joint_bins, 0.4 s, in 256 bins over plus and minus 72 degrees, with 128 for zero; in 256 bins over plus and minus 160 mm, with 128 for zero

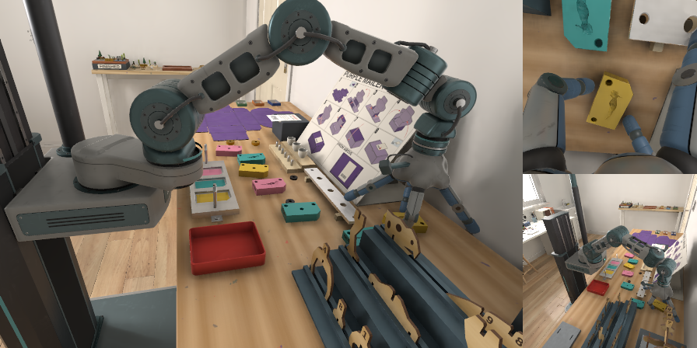R joints 32 -18 48 67 0 64 -66, 680 -209 825, 0 0 -100, 62 79 0, 66, tips 0 -43 157, 124 0 138, 0 42 158, -124 0 138. Torso joints 518. Base. Camera 233 -639 1186, 23 86 -46, 97 -23 5

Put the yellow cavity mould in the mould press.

128 128 128 128 128 128 128 57 128 136 128 132 128 124 128 119 128 124 128 124 128 128 128 128
